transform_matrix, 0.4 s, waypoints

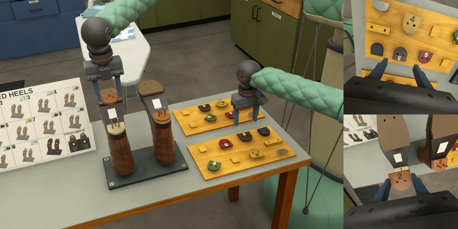R 1012 -224 339, 0 1 -100, -94 34 0, 54. L 544 -60 102, 0 0 -100, 94 -35 0, 68. Base. Camera 1376 656 886, -46 -68 -57, -80 60 -7
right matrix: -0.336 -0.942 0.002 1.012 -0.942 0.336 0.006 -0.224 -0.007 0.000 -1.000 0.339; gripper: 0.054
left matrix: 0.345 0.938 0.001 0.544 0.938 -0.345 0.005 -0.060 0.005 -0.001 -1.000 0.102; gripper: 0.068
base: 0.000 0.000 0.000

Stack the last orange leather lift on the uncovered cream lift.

right matrix: -0.338 -0.941 0.002 1.012 -0.941 0.338 0.006 -0.224 -0.006 0.000 -1.000 0.337; gripper: 0.044
left matrix: 0.345 0.938 -0.001 0.541 0.938 -0.345 0.004 -0.059 0.004 -0.003 -1.000 0.080
